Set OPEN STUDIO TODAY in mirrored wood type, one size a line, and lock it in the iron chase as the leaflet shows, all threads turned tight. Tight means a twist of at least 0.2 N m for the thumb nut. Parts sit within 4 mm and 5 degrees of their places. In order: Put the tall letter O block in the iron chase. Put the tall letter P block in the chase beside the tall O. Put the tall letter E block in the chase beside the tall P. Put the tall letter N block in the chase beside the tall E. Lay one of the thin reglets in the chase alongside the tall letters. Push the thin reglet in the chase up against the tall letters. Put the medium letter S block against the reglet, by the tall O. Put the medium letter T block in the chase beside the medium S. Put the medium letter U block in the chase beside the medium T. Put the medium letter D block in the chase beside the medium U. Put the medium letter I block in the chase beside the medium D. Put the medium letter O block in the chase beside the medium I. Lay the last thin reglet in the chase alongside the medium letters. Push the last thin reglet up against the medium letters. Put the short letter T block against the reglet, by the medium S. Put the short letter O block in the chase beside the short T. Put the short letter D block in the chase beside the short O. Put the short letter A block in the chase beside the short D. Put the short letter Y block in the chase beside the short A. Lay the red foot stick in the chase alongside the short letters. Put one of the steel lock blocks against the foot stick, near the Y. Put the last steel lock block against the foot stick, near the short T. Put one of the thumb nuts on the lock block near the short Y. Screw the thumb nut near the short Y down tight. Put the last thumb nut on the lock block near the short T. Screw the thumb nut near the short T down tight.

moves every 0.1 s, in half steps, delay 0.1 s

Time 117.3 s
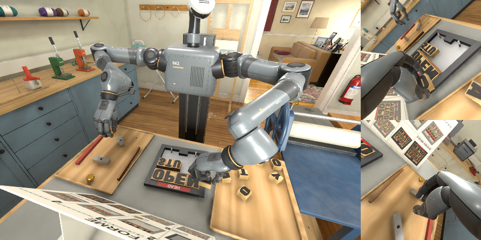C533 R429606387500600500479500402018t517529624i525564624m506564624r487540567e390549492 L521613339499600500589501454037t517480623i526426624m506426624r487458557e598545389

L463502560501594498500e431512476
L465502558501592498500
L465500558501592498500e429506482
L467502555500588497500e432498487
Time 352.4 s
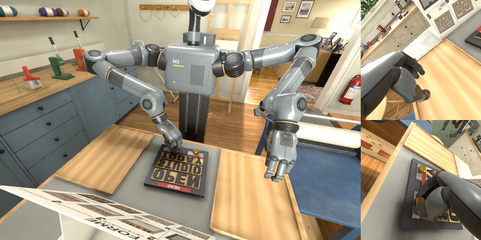C533 R493623385492599507578510439019t517529623i525564624m506565624r487542557e404550443 L575607341499600501531500595039t516482624i526426625m506426625r487460566e633527433

R498500499499614502500
R498500499500620503500e536552464
R497500498499620502500
R497500498499620502500e562544446
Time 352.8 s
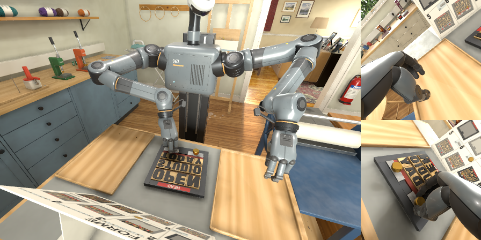C533 R493623385500599510510510401019t517529623i525564625m506565624r487542557e407562441 L574607341499600501531500595039t516482624i526426625m506425625r487460566e633527433

R496500499502616501500
R497498500500576503500
R497498500500530503500
hold
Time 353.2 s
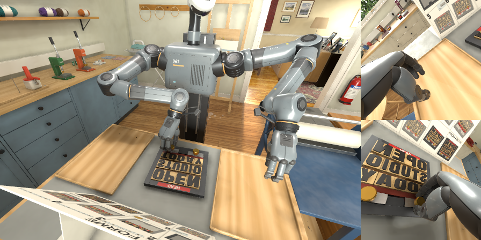C533 R493623384507599507439510421019t517529623i525564624m506564624r487542557e419571433 L575607341499600501531500595039t516482624i526426625m506425625r487460566e633527433

R499498502502500501500
hold
Rt501511498i500494499m500495499r500501500
R499498502499500502500t500504499i500498499m500498499
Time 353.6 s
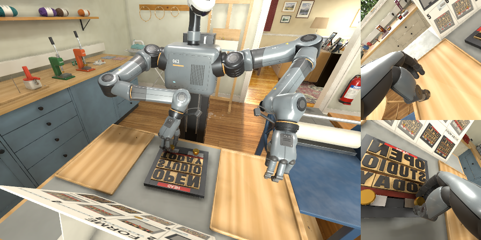C533 R493623384507600507437510423019t517529623i525564624m506564624r487542557e420572432 L574607341499600501531500595039t516482624i526426625m506425625r487460566e633527433

R499496502496494502500t500499500i500501500m500501500r500499500
R499498502496458502500r500499500
R499498502499418502500t500499500i500502500m500502500
R500498503500396500500t500498500i500502500m500503500e436452547
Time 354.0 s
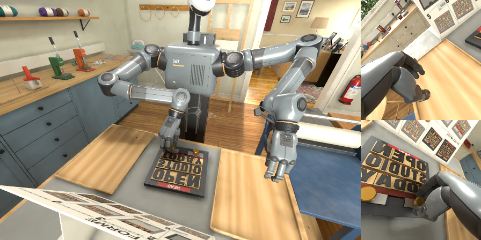C533 R493623384505600506447507416022t517527623i525565625m506565624r487542557e417570433 L574607341499600501531500595039t516482624i526426625m506426625r487460566e633527433

R500500503501392498500t500495500i501506500m500505500r500500501
R500500503501390498500t500494500i501506500m500505500r500499505
R502500501501392498500t500497500r500499505e464448536
R500498500500396497500t500499500r500499506
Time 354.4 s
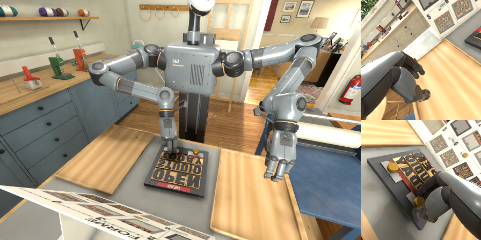C533 R493623385498600507522508403031t517522623i526571625m506570624r487541558e405561443 L574607341499600501531500595039t516482624i526426625m506425625r487460566e633527433

R500498500500402497500r500500505e493428502 Le500500500
R499498502500408497500m500501500r500500504
R498498499500414500500
R498500499500418500500
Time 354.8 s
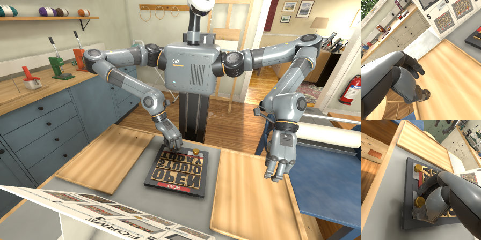C533 R493623385494600504581507442034t517521623i526572625m506572624r487540565e403547444 L574607341499600501531500595039t516482624i526426625m506426625r487460566e633527433

R501498498501418498500r500500501e519510474
R502498501501414498500
R500500503501408498500
R502500501503400500500
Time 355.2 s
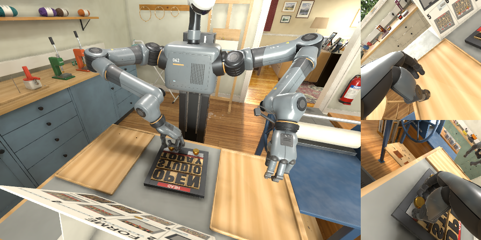C533 R492623385492600499600508500035t517521623i526573625m506573624r487540567e408546438 L574607341499600501531500595039t516482624i526426625m506425625r487460566e633526433

R503498500503394500500
R503500500503390500500e563520447
R502502501502410501500
R502500501502452501500
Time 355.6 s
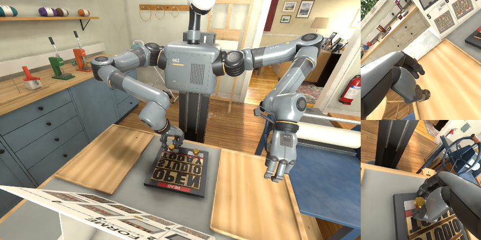C533 R492623385495600494572507569035t517521623i526573625m506573624r487540567e419553428 L574607341499600501531500595039t516482624i526426625m506425625r487460566e633527433

hold
hold
hold
Rt500504500i500495500m500496500
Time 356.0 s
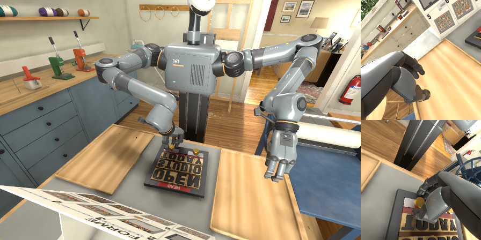C533 R493623385496600494556507582035t517521623i526573625m506573624r487540567e423553425 L574607341499600501531500595039t516482624i526426625m506426625r487460566e633527433

Rt500510500i499490500m500490500
Rt500503500i500498500m500499500
Rt501513497i500494498m500495498r500500498
Rt502522493i499491497m500492497r500500497
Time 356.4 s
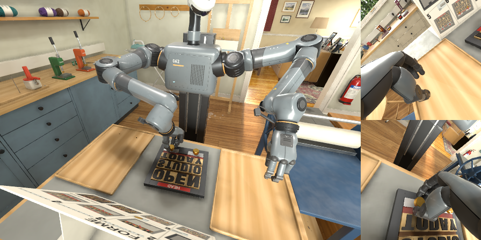C533 R493623385496600494556507582023t517527624i525566625m506566624r487540567e423553425 L574607341499600501531500595039t516482624i526426625m506426625r487460566e633527433

Rt503529489i499486496m500487495r500500497
Rt503528489i499487496r500500497
Rt503529488i499485495m500487495r500500497
R502498501500520500500t503530488r500500497
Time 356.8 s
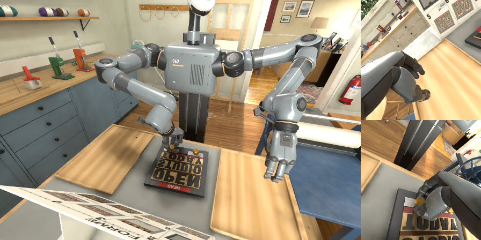C533 R492623385496600494556507582018t517530623i525564624m506565623r487541564e423553425 L574607341499600501531500595039t516482624i526426625m506426625r487460566e633527433

R503498502500560500500t503529488r500500497e464492526
R502498501498592499500t503528489i499487496m500488496r500500497
R502498501498604499500t503527490i499488496m500489496e442474549
R503498500498604499500t503525490i499489496r500501498
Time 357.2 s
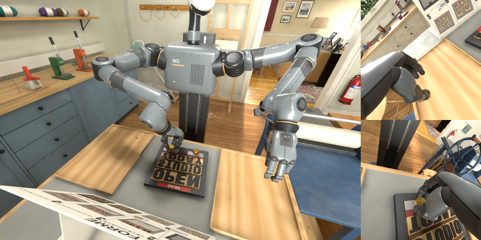C533 R492623385494600496583507555017t517530623i525563624m506564623r487541559e416552430 L574607341499600501531500595039t516482624i526426625m506426625r487460566e633527433

R501500498499598502500t504524491i499489497m500490496
R500500497500592500500t504522492i499490497r500501499
R500500497498586499500r500501499
R501500498498580499500t503521493i499490497m500491497r500501499e476506529
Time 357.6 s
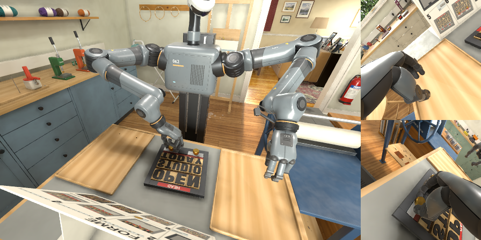C533 R493623385493600501599507485017t517530623i525564624m506565623r487542557e407545440 L574607341499600501531500595039t516482624i526426625m506426625r487460566e633527433

R503500500500582500500t502520493e475566534 Le498496499
R501500498500594500500e485606531
R500498497500604500500i499492497
R498498496499608502500
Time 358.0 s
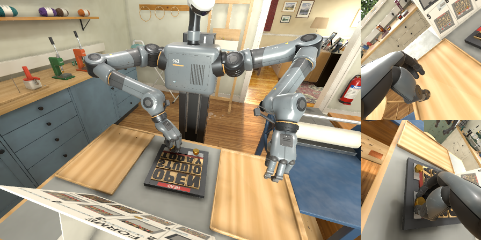C533 R493623385495600506570507429018t516530623i525563624m506565624r486543557e402556446 L574607341499600501531500595039t516482624i526426625m506426625r487460566e633527433

R498500496499608502500t505520493
R496498495499608502500t506518494i499492498
R495498496499588502500t507522493i499492498m500488496e544534460
R494498498499546502500t506523492i499492498m500488495
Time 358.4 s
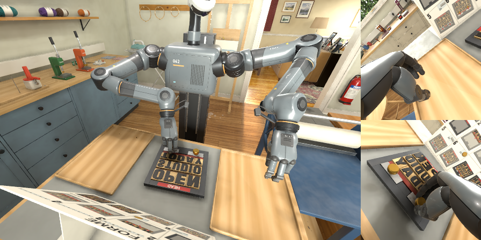C533 R493623385501600507500507400017t515530623i525562623m506566624r486543557e408570443 L575607341499600501531500595039t516482624i526426625m506426625r487460566e633527433

Rt506522492
Rt507522493
hold
R493498500t504512497i500496499m500494498
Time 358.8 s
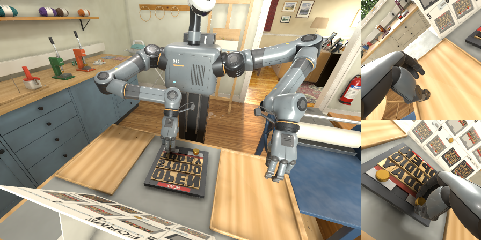C533 R494623385502600506480507402017t514530623i525562624m506566624r486543557e411572440 L575607341499600501531500595039t516482624i526426625m506426625r487460566e633527433

R493496500t500501500i500499500m500499500
R493498500502486501500t500499500i500501500m500501500
R493500500502450501500t500499500i500502500m500501500
R494500501500438500500t500499500i500502500m500502500
R496500502500462500500t500499499i500502500m500503500
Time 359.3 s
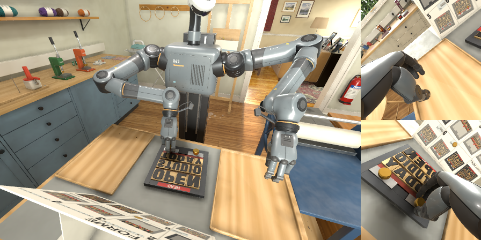C533 R493623384500600507496507400022t514527623i525564624m506567624r486543557e409570442 L575607341499600501531500595039t516482624i526426625m506426625r487460566e633527433

Rt501494499i501506500m500506500r500499503
Rt502494500i501507500m500504500r500499505
R503500500i501507500r500499505 L503500500
Ri500502500r500499506
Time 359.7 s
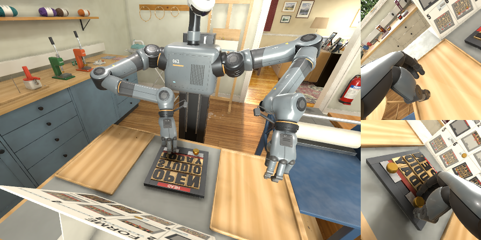C533 R493623385499600507512507401032t515522623i526570624m506572624r487542559e406568444 L574607341499600501531500595039t516482624i526426625m506426625r487460566e633527433

Rt501505500i499494500m500495500r500499506
Rt501509500i499489500m500490500
Rt501503500i500501500m500499500
R499500502t501513497i500496499m500495498r500500498 L498500499
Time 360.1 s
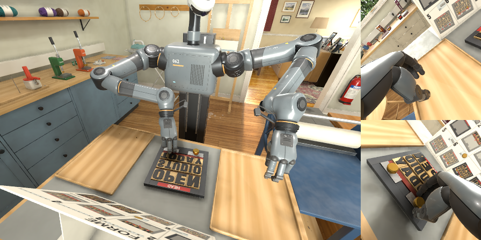C533 R493623385499600507512507401026t517525623i525568625m506568625r487540566e406568444 L574607341499600501531500595039t516482624i526426625m506426625r487460566e633527433

R499500502t502524493i499491497m500490496r500500497
Rt504532488i499484495m500485494r500500497
Rr500500497
Rt504530488i499486496m500486495r500500497
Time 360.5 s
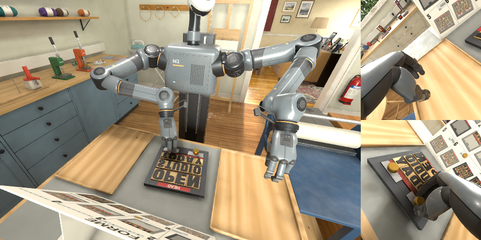C533 R493623385499600507512507401018t517530623i525566624m506565623r487540564e406568444 L574607341499600501531500595039t516482624i526426625m506425625r487460566e633527433

R501498498500520500500r500500497
R501498498500562500500t504529488m500487495r500500497e531524471
R500498497501594498500t504527489i499488496m500488495
R497500498500606500500t506525491i499490497m500489496r500501497e570546452
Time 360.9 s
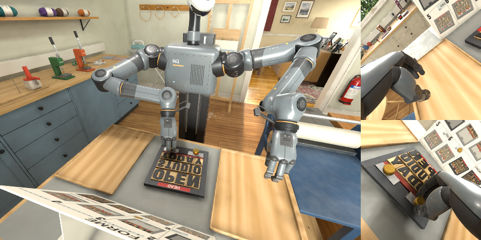C533 R493623385501600507492507401017t514531623i525564624m506564624r487540560e409571442 L574607341499600501531500595039t516482624i526426625m506426625r487460566e633527433

R496498499502590501500t509523492i499491498m500490496e562526456
R500498500502546501500t511520493i499493498m500491496 L499500502
R502498497500514503500t512519494m500494498r500501499
Rt512517495i499493498m500496498
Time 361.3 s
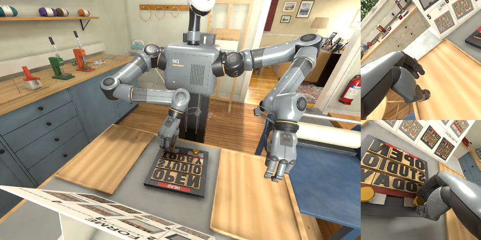C533 R493623385505600505438507422016t510531622i525565624m506562623r487541557e420577434 L574607341499600501531500595039t516482624i526426625m506426625r487460566e633527433

Rt512516495r500501499
Rt507509498i500496499m500498499
Rt500501500i500499500m500499500r500499500
Rt499500500i500501500m500501500r500499501
R501498498501500498500t500499500i500502500m500501500
